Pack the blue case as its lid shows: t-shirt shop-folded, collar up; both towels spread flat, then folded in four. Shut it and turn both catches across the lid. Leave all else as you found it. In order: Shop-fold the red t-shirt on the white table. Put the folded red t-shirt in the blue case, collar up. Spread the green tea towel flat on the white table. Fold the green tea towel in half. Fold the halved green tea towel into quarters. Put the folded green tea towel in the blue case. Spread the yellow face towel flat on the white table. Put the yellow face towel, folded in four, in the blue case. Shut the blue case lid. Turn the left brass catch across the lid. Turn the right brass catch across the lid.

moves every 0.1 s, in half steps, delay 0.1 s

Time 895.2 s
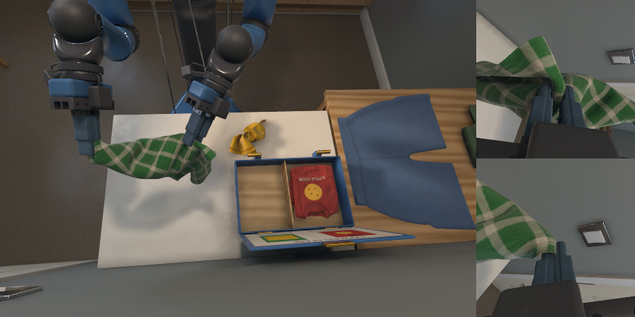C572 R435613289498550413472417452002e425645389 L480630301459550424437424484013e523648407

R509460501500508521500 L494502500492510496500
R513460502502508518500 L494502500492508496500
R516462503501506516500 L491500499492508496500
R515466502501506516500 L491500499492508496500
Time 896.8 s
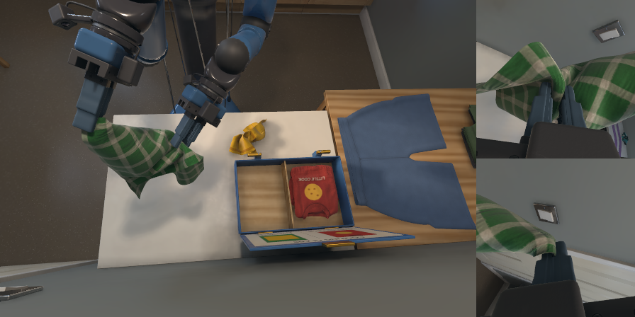C572 R446588290463543418502412453002e447633371 L473631300449541425429430510013e524648409

hold
hold
hold
hold
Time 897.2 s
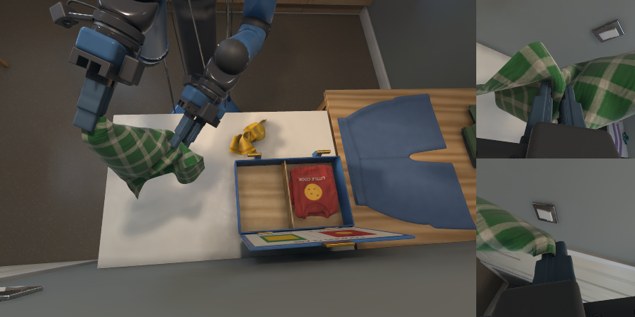C572 R446587290463543418502412453002e447632370 L473631300449541425429430511013e524648409

hold
L500500500500500500514
hold
hold
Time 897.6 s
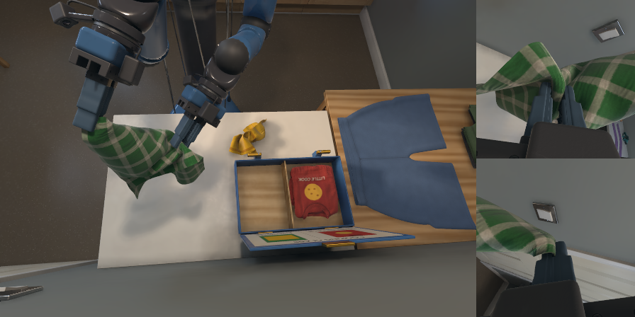C572 R446587290463543418502412453002e447632371 L473631300449541425429430511013e524648409

hold
hold
hold
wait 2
L500500500500500500497
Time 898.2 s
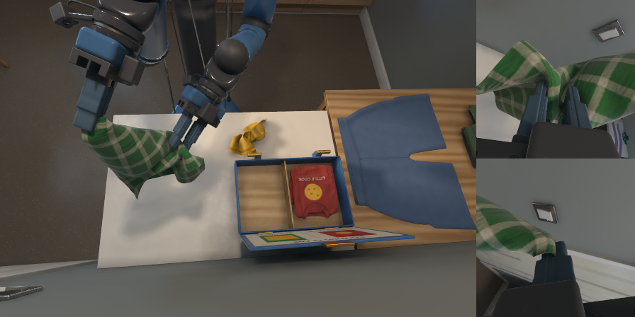C572 R446587290463543418502412453002e447632371 L473631299449541425429430511027e524648409

hold
L501498502
L505500503497502499500
L512502505496504499500
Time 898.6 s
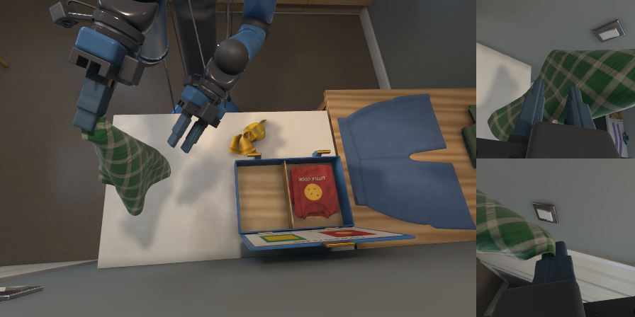C572 R446587290463543418502412453002e447632371 L473631300449541425429430511027e524648409

L517504507495506497500
L520504511494508495500
R501498502 L524506511492508496500
L524510511491510497500
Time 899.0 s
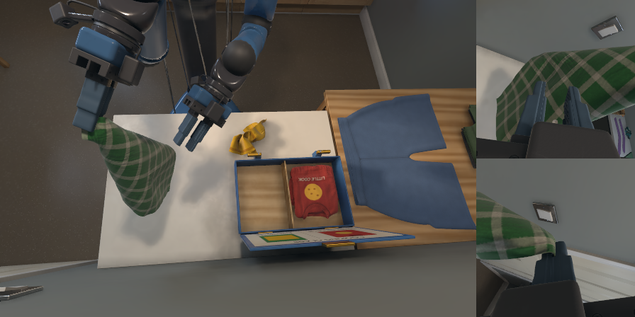C572 R446587290463543418502412453002e447632371 L477632301446539425428432516024e525648412

L527514513490512495503
L529514512489512493500
L529516512487512493500
L526516511487512493500
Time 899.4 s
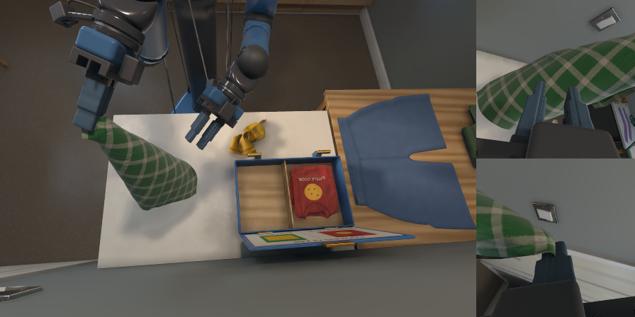C572 R446587290463543418502412453002e448632370 L483635304441536427427437527024e527648417

L524520509487514493500
L521522506485516492500
L518526505482520489500
L516528503479522488500
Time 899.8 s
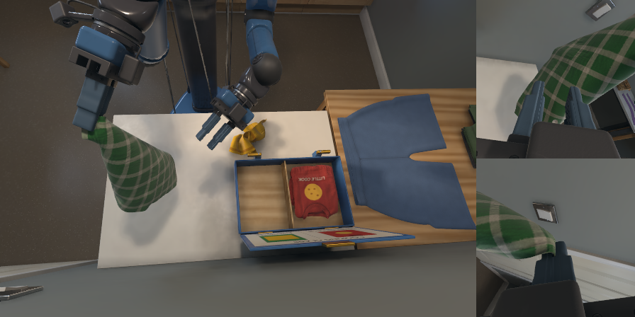C572 R446587290463543418502412453002e448632370 L488639305435531430428444542027e527648421

L516530503477524488500
L516532503477524488500
L514534504477524488500
L512536505477522488500
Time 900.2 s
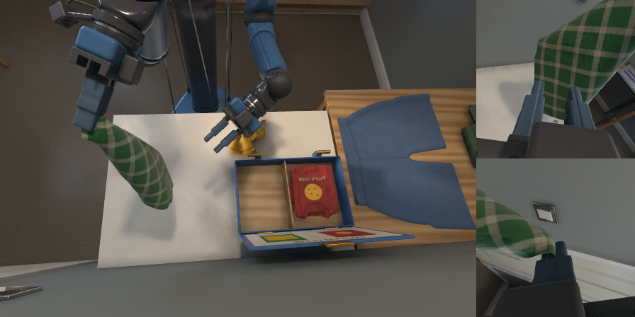C572 R446587290463543418502412453002e448632370 L492646306426527438433459562027e527648420

L512538505480522489500
L509540503480522489500
L508538504480520489500
L506538505482518489500
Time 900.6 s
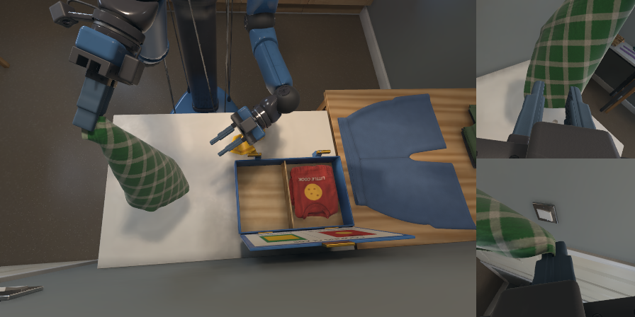C572 R446587290463543418502412453002e448632370 L494654307418523447442476578027e528648416

L503536503484518490500
L503534503485516492500
L503532503487514492500
L501530502489512493500
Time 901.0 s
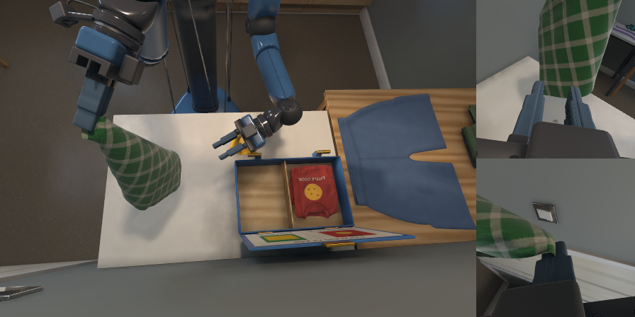C572 R446587290463543418502412453002e448632370 L495662308413523455452490587027e529648412

L501524502490510495500
L499520503492508494500
L499512503494506495500
hold
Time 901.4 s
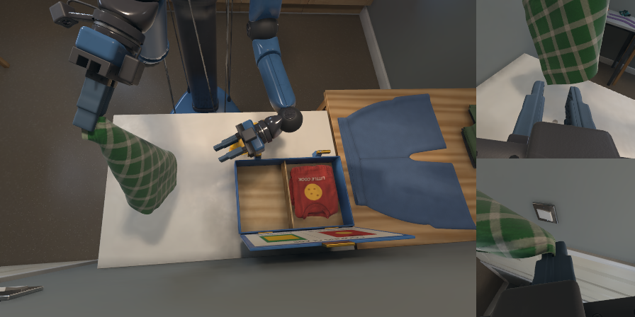C572 R446587290463543418502412453002e448632370 L495668308411524461459499591027e530648409

hold
hold
hold
L500500500
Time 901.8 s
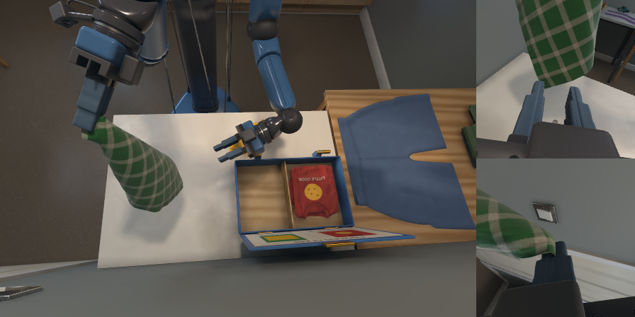C572 R446587290463543418502412453002e448632370 L495669308411524462461500592027e530648408

hold
hold
hold
hold
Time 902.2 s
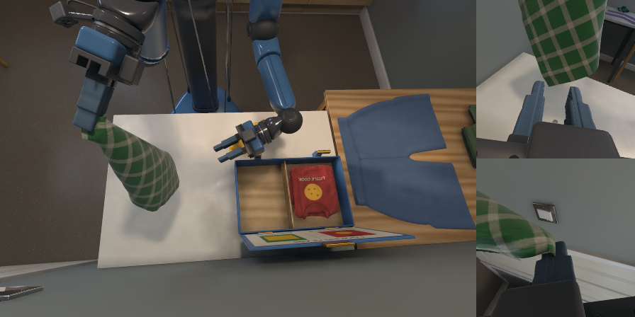C572 R446587290463543418502412453002e448632370 L495669308411524462460500592027e530648408

hold
hold
hold
hold
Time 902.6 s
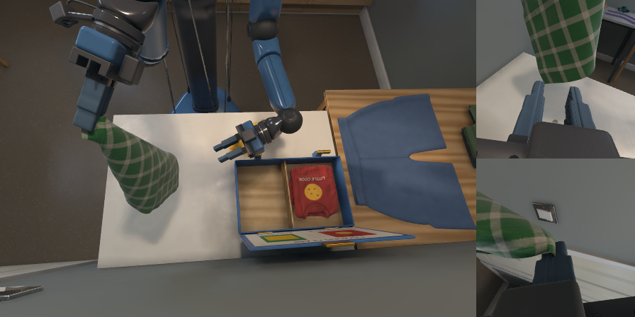C572 R446587290463543418502412453002e448632370 L495669308411524462460500592027e530648408

hold
hold
hold
hold
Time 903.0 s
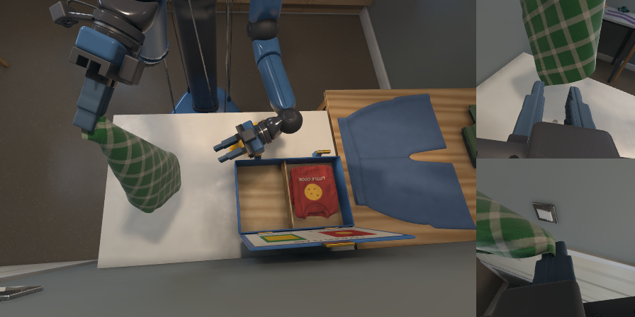C572 R446587290463543418502412453002e448632370 L495669308411524462460500592027e530648408

hold
hold
hold
hold
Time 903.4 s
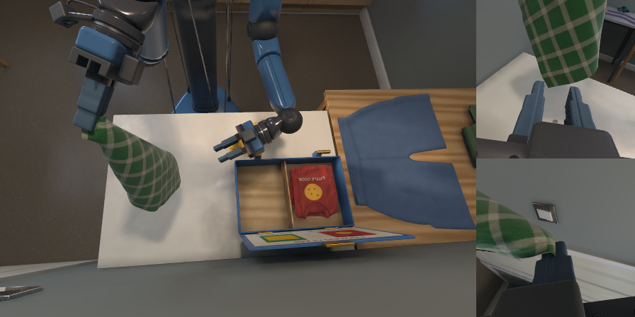C572 R446587290463543418502412453002e448632370 L495669308411524462460500592027e530648408

hold
hold
hold
hold
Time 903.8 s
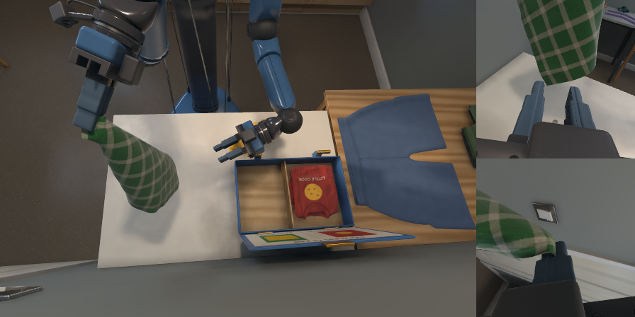C572 R446587290463543418502412453002e448632370 L495669308411524462460500592027e530648408

hold
hold
hold
hold
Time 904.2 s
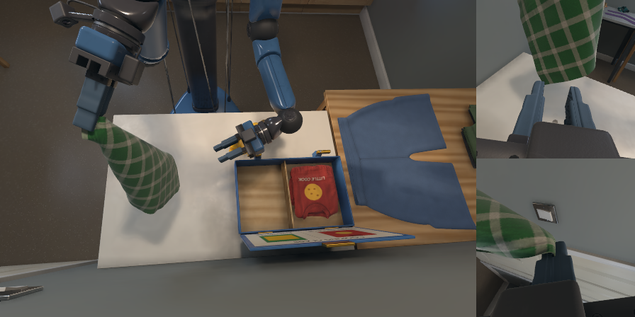C572 R446587290463543418502412453002e448632370 L495669308411524462460500592027e530648408

hold
hold
hold
hold
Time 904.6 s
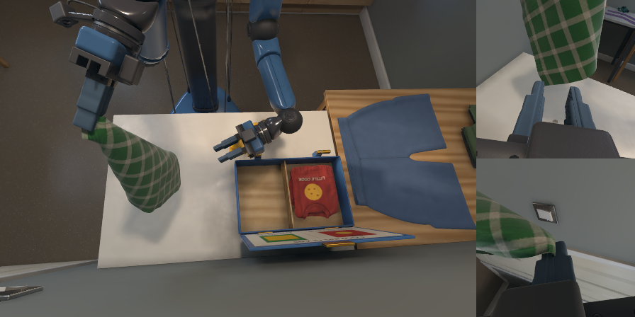C572 R446587290463543418502412453002e448632370 L495669308411524462460500592027e530648408

hold
hold
hold
hold
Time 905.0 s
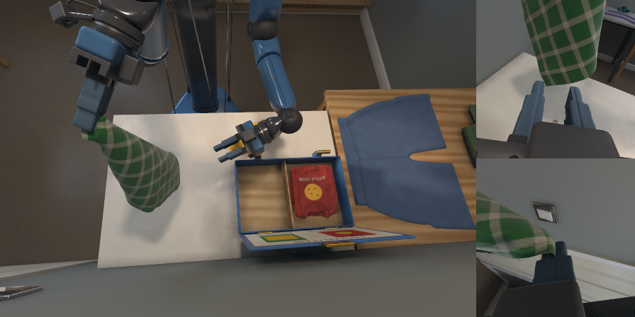C572 R446587290463543418502412453002e448632370 L495669308411524462460500592027e530648408

hold
hold
hold
hold
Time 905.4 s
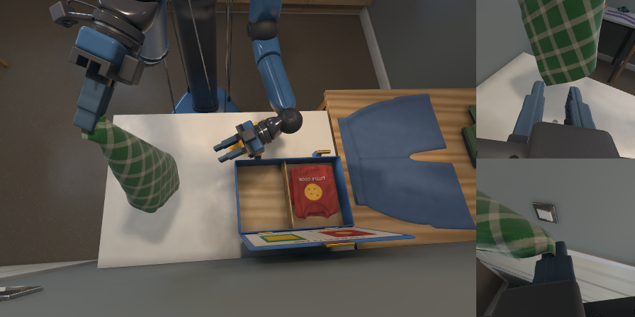C572 R446587290463543418502412453002e448632370 L495669308411524462460500592027e530648408

hold
hold
R500498500501496502500
R500498500501492502500
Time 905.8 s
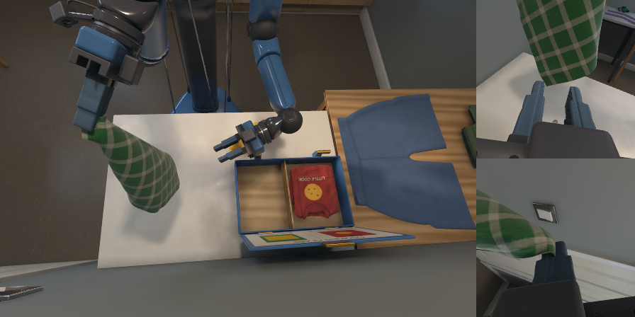C572 R446587290463543418502412453002e448632370 L495669308411524462460500592027e530648408

R501500502500490500500
R501500502500488500500
R501498502500486500500
R501496502500486500500
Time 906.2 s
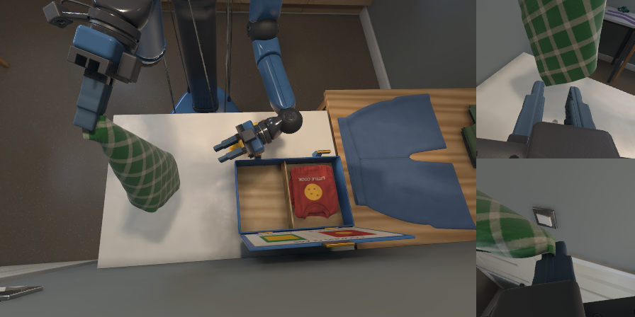C572 R447587290468543415506412453002e446633371 L495669308411524462460500592027e530648408

R501498502500486500500
R501498502500484500500
R501498504500482500500
R502498506500480500500
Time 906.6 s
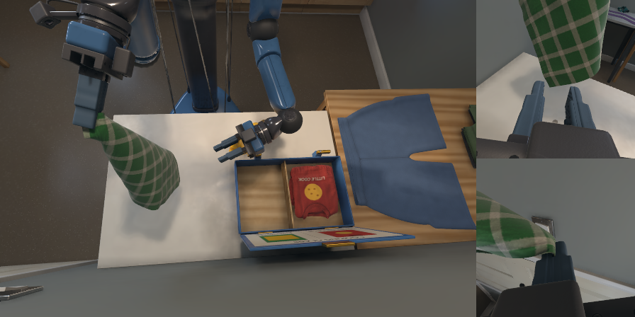C572 R447587291478543412511412454002e443634371 L495669308411524462460500592027e530648408

R501498504500478500500
R501496504500478500500
R504496505500478500500
R504498505500476500500
